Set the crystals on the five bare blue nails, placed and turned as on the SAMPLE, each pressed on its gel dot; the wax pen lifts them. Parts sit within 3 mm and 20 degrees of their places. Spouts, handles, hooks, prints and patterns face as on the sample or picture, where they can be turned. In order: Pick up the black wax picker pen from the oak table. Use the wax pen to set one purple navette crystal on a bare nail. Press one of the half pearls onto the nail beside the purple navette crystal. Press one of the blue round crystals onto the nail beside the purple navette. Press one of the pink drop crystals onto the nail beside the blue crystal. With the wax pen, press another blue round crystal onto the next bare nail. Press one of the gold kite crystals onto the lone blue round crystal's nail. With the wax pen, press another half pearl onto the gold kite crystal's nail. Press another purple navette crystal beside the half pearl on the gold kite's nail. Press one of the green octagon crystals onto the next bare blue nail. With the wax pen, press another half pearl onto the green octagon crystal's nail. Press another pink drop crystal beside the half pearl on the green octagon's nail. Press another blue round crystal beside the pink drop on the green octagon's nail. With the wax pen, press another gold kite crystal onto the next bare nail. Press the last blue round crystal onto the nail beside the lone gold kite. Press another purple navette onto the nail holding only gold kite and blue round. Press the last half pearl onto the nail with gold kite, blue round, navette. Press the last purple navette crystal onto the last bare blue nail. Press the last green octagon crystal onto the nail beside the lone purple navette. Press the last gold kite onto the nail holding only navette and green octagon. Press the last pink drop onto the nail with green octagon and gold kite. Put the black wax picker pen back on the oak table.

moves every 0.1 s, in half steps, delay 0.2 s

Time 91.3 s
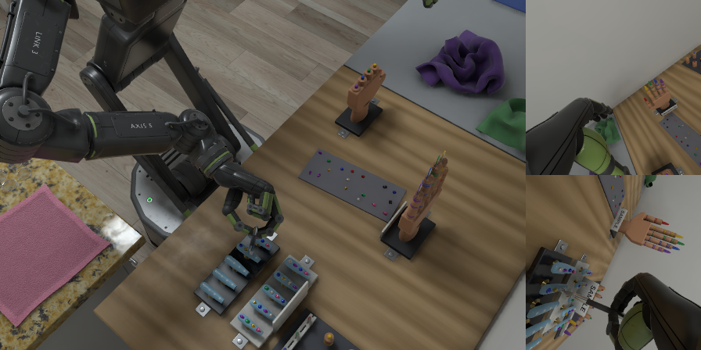C556 R486710357506541409599510512001t517539607i518556610m504555615r490543556l478542551e402643370 L546637433500600500423500563096t515512623i521394624m504394625r487393622l472396602e549616518

hold
hold
R505482510500496500500
R513466523500492500500e504482498
R531466546500482500500e514482497
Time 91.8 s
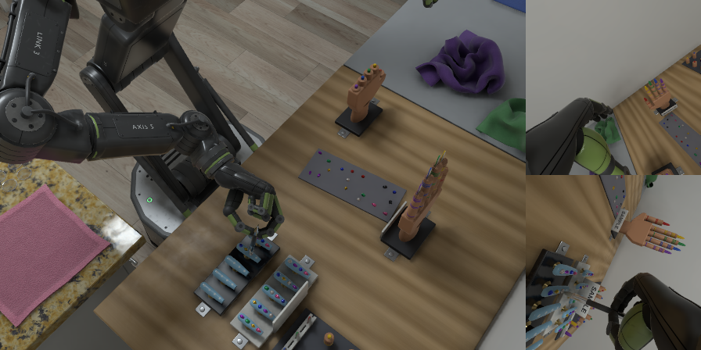C556 R486711358507541409599510512001t517539607i518556610m504555615r490543556l478542551e403644370 L546637433500600500423500563096t515512623i521394624m504394625r487393622l472396602e549616518

R544478570500472500500e526490499
R552488579500468500500e538500502
R554494581500466500500e540500502
R552498581500466500500e542504504
R552498579500466498500e544504506
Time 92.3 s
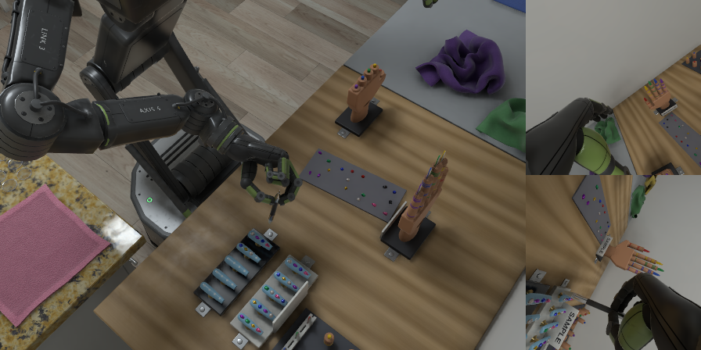C556 R499705375529542414592511537001t517539607i518556610m504555615r490543556l478542551e410641370 L546637433500600500423500564096t515512623i521394624m504394625r487393622l472396602e549616518

R552496579500466498500
R550496579500466500500
R550500579500466500500
R548504576500468500500e549502511
R540516564500470500500e545506514
